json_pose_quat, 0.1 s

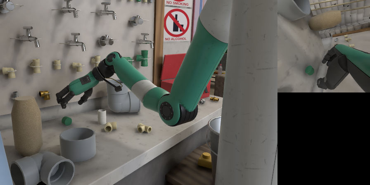R 467 554 109, 45 50 -74, -70 71 5, 60, tips 21 18 153, 30 98 155, 6 98 154. Camera -595 178 428, 97 8 -24, 8 -100 1
{"arm": {"position": [0.467, 0.554, 0.109], "rotation": [0.324, -0.345, 0.866, 0.158], "gripper": 0.060, "thumb": [0.021, 0.018, 0.153], "index": [0.030, 0.098, 0.155], "middle": [0.006, 0.098, 0.154]}}

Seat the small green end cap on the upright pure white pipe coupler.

{"arm": {"position": [0.463, 0.563, 0.104], "rotation": [0.341, -0.398, 0.835, 0.166], "thumb": [0.021, 0.017, 0.153], "middle": [0.006, 0.099, 0.154]}}
